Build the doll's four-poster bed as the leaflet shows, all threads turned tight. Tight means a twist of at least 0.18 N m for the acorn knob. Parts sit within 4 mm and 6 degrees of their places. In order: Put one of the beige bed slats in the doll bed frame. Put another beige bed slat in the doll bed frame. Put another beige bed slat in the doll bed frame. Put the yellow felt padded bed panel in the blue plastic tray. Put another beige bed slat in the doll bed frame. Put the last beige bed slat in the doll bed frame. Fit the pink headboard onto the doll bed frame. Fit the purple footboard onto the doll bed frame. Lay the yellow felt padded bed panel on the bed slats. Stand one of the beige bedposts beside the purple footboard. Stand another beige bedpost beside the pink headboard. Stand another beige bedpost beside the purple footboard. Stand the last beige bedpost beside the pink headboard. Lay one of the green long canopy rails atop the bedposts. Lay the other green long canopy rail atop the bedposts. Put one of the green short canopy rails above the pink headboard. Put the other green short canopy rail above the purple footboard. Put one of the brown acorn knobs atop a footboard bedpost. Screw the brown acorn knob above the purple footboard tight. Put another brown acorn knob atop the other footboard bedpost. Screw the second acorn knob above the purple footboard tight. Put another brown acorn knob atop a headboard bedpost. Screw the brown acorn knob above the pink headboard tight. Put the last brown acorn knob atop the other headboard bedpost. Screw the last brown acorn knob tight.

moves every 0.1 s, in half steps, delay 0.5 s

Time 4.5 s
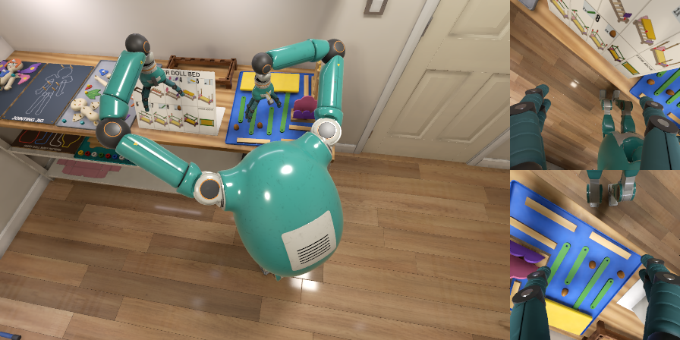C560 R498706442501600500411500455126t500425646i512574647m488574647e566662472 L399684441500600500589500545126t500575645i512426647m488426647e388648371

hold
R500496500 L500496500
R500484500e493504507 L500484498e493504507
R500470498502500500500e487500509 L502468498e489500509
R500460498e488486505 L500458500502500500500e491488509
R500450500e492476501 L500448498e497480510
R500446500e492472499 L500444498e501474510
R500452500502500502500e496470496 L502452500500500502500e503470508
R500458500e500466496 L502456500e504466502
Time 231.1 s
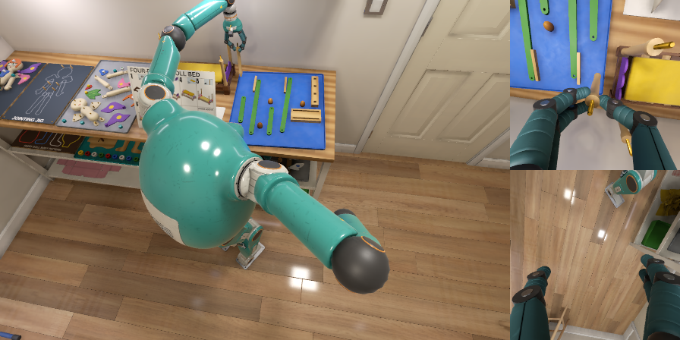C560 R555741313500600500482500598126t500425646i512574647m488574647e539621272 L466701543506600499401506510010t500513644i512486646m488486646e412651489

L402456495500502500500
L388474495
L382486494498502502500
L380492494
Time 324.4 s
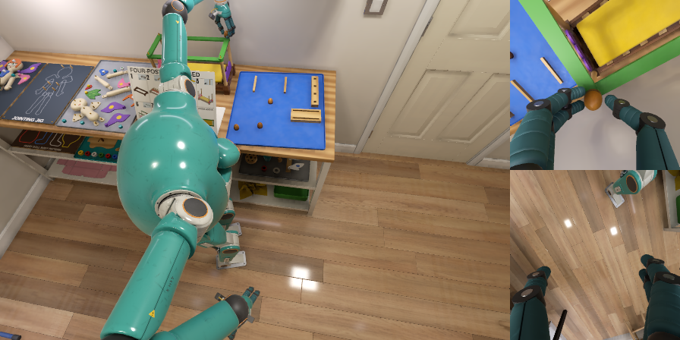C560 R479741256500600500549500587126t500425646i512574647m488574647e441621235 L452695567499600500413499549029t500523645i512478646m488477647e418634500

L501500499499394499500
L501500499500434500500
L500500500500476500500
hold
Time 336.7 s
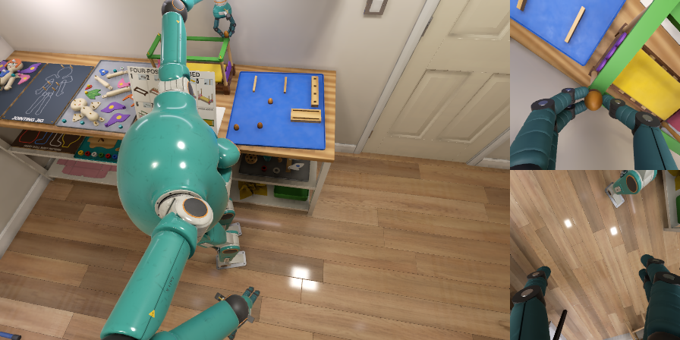C560 R479741256500600500549500587126t500425646i512574647m488574647e441621235 L452695566500600500401500489016t500517645i512484646m488483646e418632499

L503500503501614499500
L501500501501614499500
L503500500500614500500
L503500500501614501500t500486495i500511497m500513496
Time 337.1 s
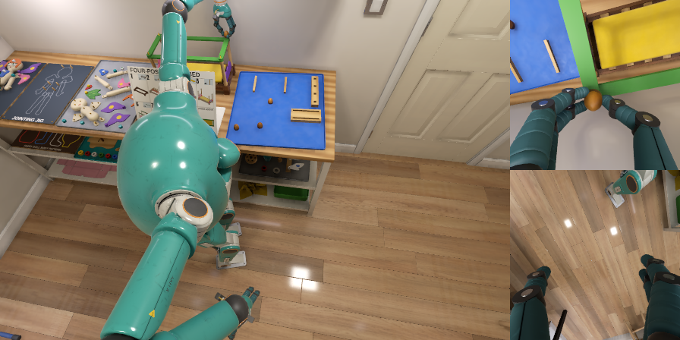C560 R479741256500600500549500587126t500425646i512574647m488574647e441621235 L452695567500600500419500558016t500517645i512484646m488483646e418633500

L503500500501612499500
L503500500501612499500m500512496
L503500500501614499500t500487495i500510497
L503500500500606500500t500489496i500508497m500509497
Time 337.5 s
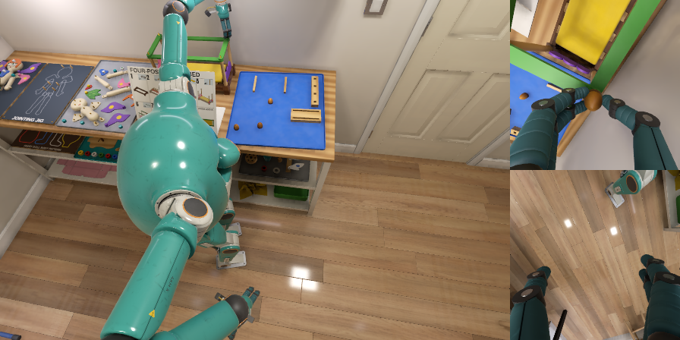C560 R479741256500600500549500587126t500425646i512574647m488574647e441621235 L452695567500600500490500599016t500517645i512484646m488483646e419635500

L503500500500566500500t500490496i500507497m500508497
L500500500500524500500t500491497i500506498
Lt500492497
L500500500
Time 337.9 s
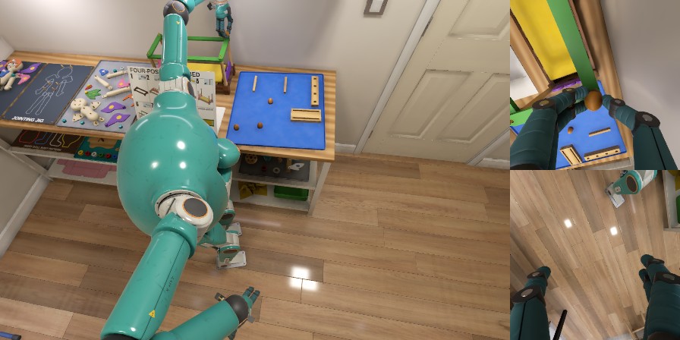C560 R479741256500600500549500587126t500425646i512574647m488574647e441621235 L453695567500600500568500574017t500517645i512484646m488483646e419635500

Lt500491497
Lt500493497i500505498m500506498
L500500500500494500500t500498499i500502499m500502499
L499500499500482500500t500501500i500499500m500499500
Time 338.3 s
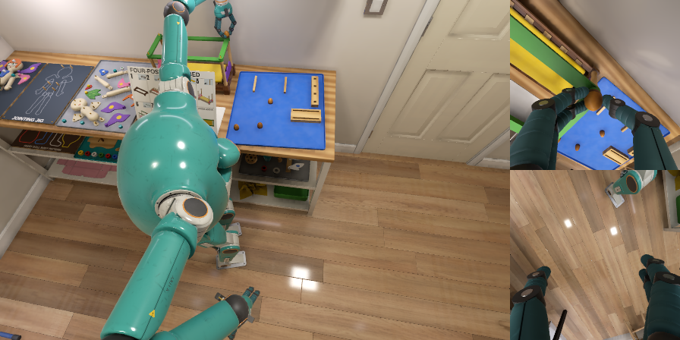C560 R479741256500600500549500587126t500425646i512574647m488574647e441621235 L453695567500600500586500551017t500518645i512483646m488483646e419635501

L497500500500446500500t500502500i500498500m500498500
L497500500500408500500t500503500i500496500m500497500
L497500500500390500500t500504500i500496500m500496500
L497500500499386501500
L499500499499386501500i500498500
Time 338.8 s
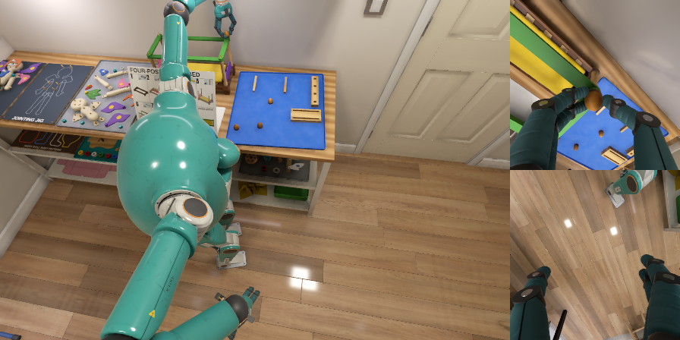C560 R479741256500600500549500587126t500425646i512574647m488574647e441621235 L453695567500600500580500560020t500519645i512483646m488482646e419635500

L500500500500386500500i500498500
L499500499500386500500t500501500
L499500499500386500500
L499500499499386501500
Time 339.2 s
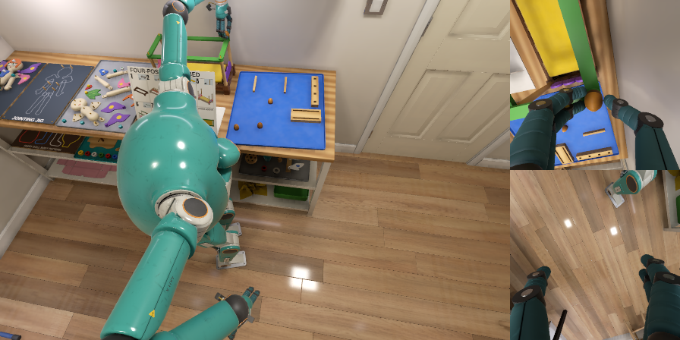C560 R479741256500600500549500587126t500425646i512574647m488574647e441621235 L452695567500600500522500598027t500523645i512479646m488478647e419634500

L499498499500388500500
L500500497500386500500
L500498497500386500500
L500500497497386500500
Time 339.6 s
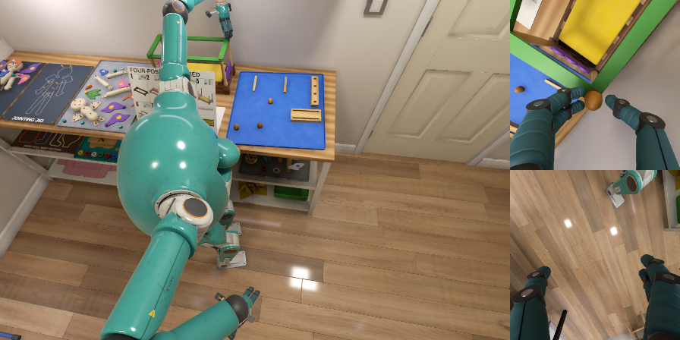C560 R479741256500600500549500587126t500425646i512574647m488574647e441621235 L452695567500600501441499581029t500524645i512477646m488477647e418633500

L501500499499386499500
L501502499500386500500
L501500499499394501500
L503498500500434500500
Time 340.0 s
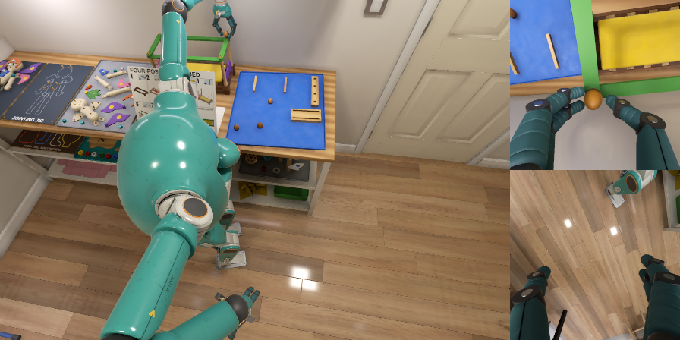C560 R479741256500600500549500587126t500425646i512574647m488574647e441621235 L452695566500600501400500509030t500524645i512477646m488477647e418632499

L500500500500476500500
hold
hold
L500500500500502500500t500496500i500503500m500504500
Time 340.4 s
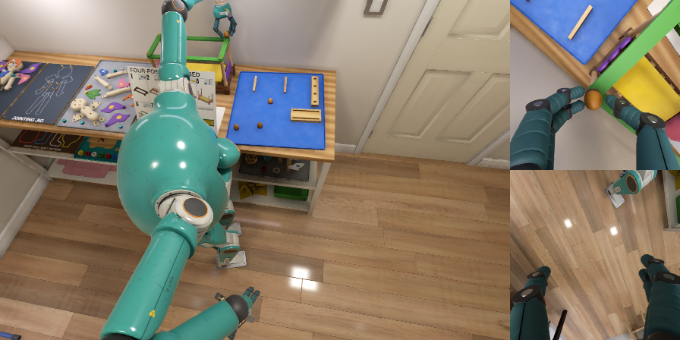C560 R479741256500600500549500587126t500425646i512574647m488574647e441621235 L452695566500600500426500433030t500524645i512477646m488477647e419632499

L500500500500504500500t500495500i500504500m500505500
L499500499500508500500t500495500
L499500499500520500500t500496500i500504500m500504500
L499500501500556500500t500494498i500504499m500504499
L499500501500592500500t500485494i500510496m500511496
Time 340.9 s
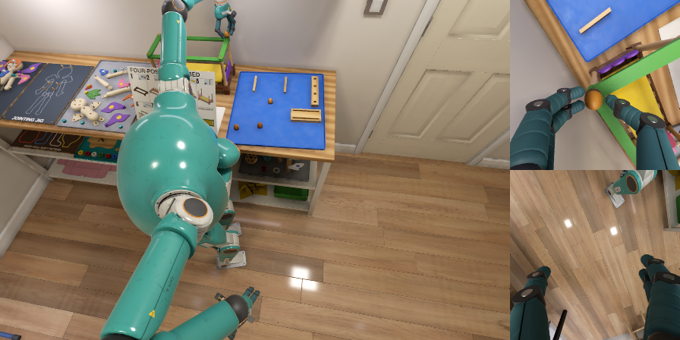C560 R479741256500600500549500587126t500425646i512574647m488574647e441621235 L452695566500600500433500425030t500524645i512477646m488477647e419631499

L497500503500610500500t500484493i500512496m500512495
L497500503501614499500t500483493i500513496m500514495
L500500503501614499500t500485494m500513496
L501498501500612500500i500511496m500512496
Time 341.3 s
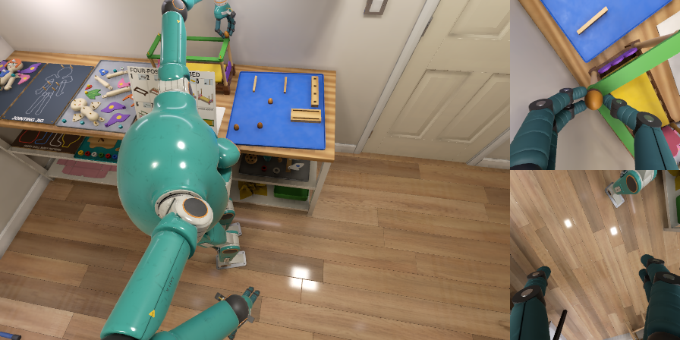C560 R479741256500600500549500587126t500425646i512574647m488574647e441621235 L452695566500600500424500435021t500519646i512481646m488482647e418631499

L501498501500614500500t500486494
L500500503501614499500t500487495i500510497m500511496
L500500503501614499500t500488495i500509497m500510496
L501500501503614500500t500488496m500510497
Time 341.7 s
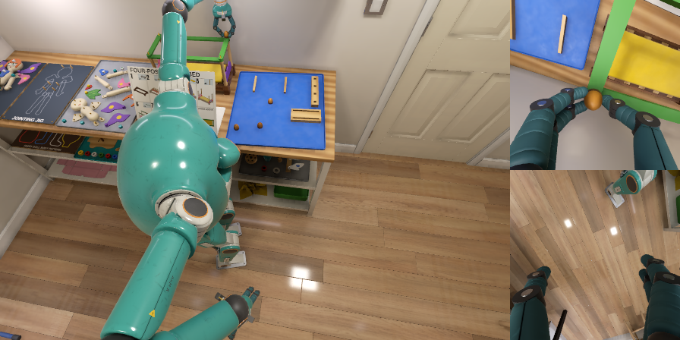C560 R479741256500600500549500587126t500425646i512574647m488574647e441621235 L452695566500600500400500510017t500517645i512482646m488483646e418632500

L501500501503614500500t500489496
L501500501500612500500m500509497
L504500501500612500500i500508498
L504500501500614500500t500490496
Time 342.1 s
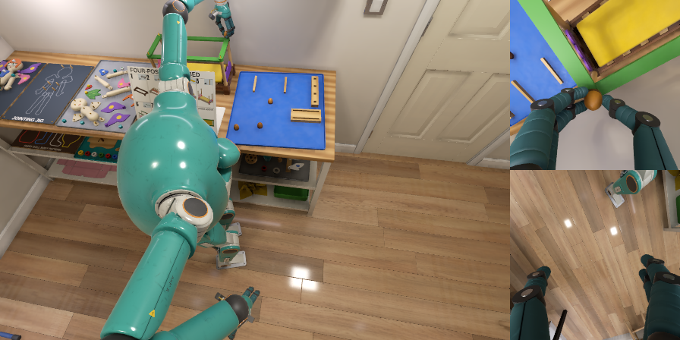C560 R479741256500600500549500587126t500425646i512574647m488574647e441621235 L452695567500600500441500581017t500517645i512483646m488483646e418634500

L503500500501614499500m500508497
L501500499501606499500
L501500499500566500500t500491497i500507498
L501500499500524500500
